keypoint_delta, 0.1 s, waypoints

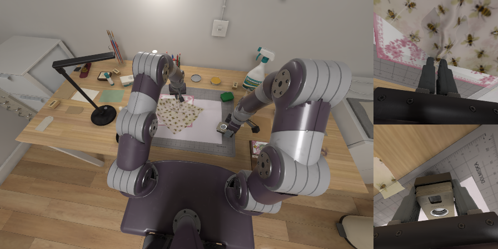R 227 641 329, -5 100 3, -50 0 -86, 56. L -55 662 585, -3 97 25, -99 0 -11, 10. Base. Camera 684, 0 87 50, 100 0 0

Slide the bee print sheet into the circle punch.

R500500501495500489504499508 L500500500504500501495500500 B500500500
